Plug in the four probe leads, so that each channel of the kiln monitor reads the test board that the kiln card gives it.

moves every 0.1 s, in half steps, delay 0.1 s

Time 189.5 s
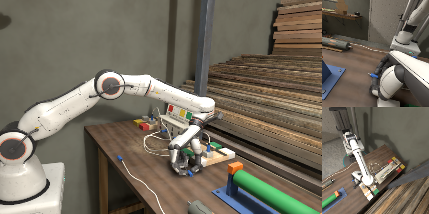C514 R530613442517590460409499459001t525549654i526581657m509561605r486557594l469555584e453531452

Rt500501499i500498498m500500498r500500498l501500499
Rt500504498i501496497m500499495r500500496l501501496
Rr500500496
Rt500506498i501495498m500500495r500500496l501501496
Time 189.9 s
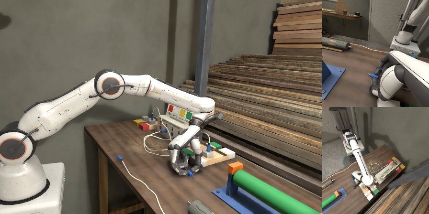C514 R530613442517590460409499459000t525550654i526580656m509561603r486557592l470556583e453532452

Rm500500495r500500496l501501497
Rr500501496l501501497
Rm500500496r500501496l500501497
Rm500500496r500501496l500501497
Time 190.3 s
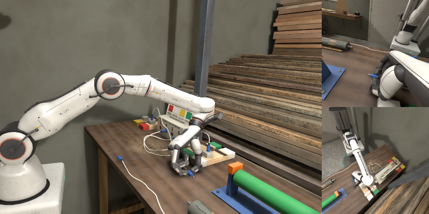C514 R530613442517590460409499459000t525551653i526580656m509561597r486557586l470557578e454532452

R496498499t500506498i501494497m500500496r500501496l500501497
R496490501t500507498i501492497m500501496r500501496l500501497
R493478503500498500500i501493497m500501497l500501497
R482454510500490500500t501504499i501496499m500501497r499501497
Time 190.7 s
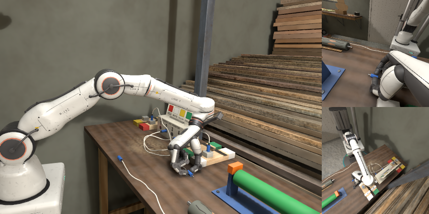C514 R530612442517590460409499459000t524551654i526579656m509562592r486558582l469559574e453530452

R471434518500482500500t501503499i501497499m500502498r499502498
R457418532500474500500
R446412541500468500500t501504498i501495497r500502499
R436412549500464500500t501505498i501494497
